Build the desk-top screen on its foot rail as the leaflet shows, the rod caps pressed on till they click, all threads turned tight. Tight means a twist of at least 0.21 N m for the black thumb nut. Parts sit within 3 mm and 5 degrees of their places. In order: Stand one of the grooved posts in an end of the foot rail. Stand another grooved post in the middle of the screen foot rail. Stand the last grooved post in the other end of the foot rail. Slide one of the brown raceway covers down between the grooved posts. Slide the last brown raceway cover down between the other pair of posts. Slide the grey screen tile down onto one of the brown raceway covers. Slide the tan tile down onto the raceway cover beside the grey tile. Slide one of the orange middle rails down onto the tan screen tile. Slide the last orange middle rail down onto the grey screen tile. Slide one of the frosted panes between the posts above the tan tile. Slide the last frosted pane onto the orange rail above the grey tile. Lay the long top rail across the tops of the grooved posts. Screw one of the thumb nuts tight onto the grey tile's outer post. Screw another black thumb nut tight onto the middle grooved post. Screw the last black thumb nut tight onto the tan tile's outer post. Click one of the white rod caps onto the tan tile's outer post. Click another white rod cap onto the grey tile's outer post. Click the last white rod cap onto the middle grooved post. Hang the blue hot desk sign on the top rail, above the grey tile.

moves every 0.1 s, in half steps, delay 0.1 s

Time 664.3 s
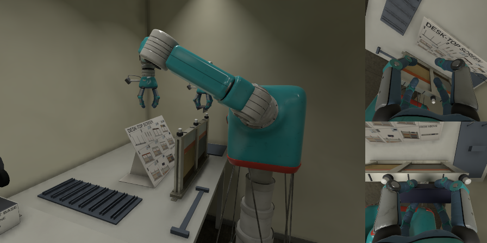C511 R524531521500600500591500542049t500468622i531500622m500531622r470500622e560489583 L456523471500600500414500550050t500532623i532500623m500468623r468500623e477474402

R501522498i485501495m502485495r513501496
R504534498498498499500i485501495m502485495r513501496
R504542498i485501495m502485495r513501496
R501540498498498499500i485501495m502485495r513501496
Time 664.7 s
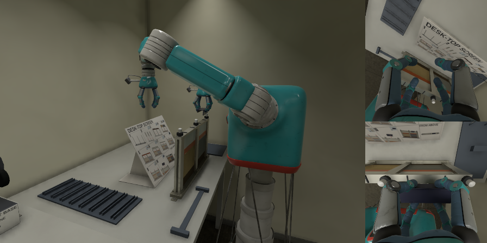C511 R524535521500600499591500542049t500468622i531500622m500531622r470500622e559492584 L456523471500600500414500550050t500532623i532500623m500468623r468500623e477474402

R501530498i485501495m502485495r513501496
R503520499i485501495m503485495r513501496
R504514498i485501495m503485495r513501496
R503508499i485501495m503485495r513501496
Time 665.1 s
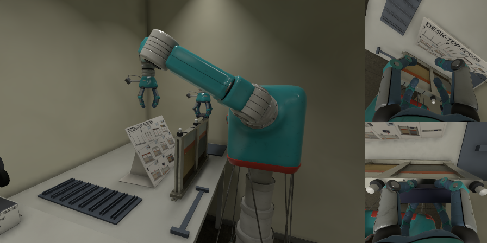C511 R524543521501600498590500543049t500468622i531500622m500531622r470500622e559496584 L456523471500600500414500550050t500532623i532500623m500468623r468500623e477474402

Ri485501495m503485495r513501496
Ri485501495m503485495r513501496
Ri485501495m503485495r513501497
Ri485501495m503485495r513501497
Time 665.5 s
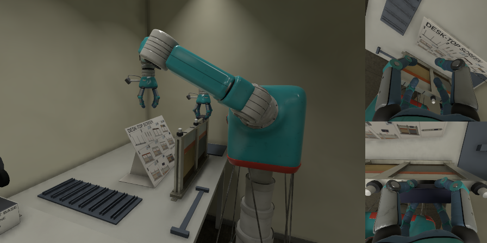C511 R524544521501600498590500543049t500468622i531500622m500531622r470500622e559497585 L456523471500600500414500550050t500532623i532500623m500468623r468500623e477474402

R501500498i485501495m503485495r513501496
R501504498i485501495m503485495r513501496
R503508499t500508498i486501495m503486495r512501496
R503508499i486501495m503486495r512501496
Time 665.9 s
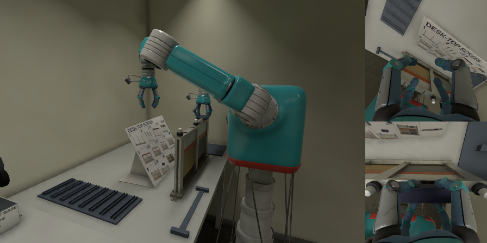C511 R524545521501600498590500543049t500468622i531500622m500531622r470500623e559497585 L456523471500600500414500551050t500532623i532500623m500468623r468500623e477474402

R500508500i486501495m503486495r511501496
R497506501i486501496m503486496r511501497
R497502501i486501496m503486496r511501497
R497502501i486501495m503486495r511501496
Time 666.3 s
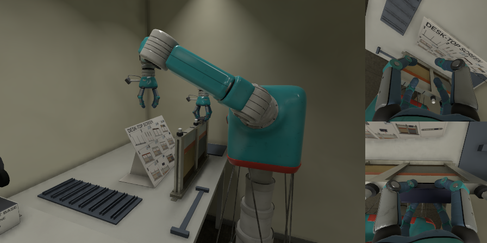C511 R524547521501600498590500543049t500468622i531500622m500531622r470500623e558499585 L456523471500600500414500550050t500532623i532500623m500468623r468500623e477474402

R498504499i486501495m503485495r511501497
R500506500i486501496m503486495r511501497
R501508498i486501495m503485495r511501497
R503510499i486501496m503485495r512501497
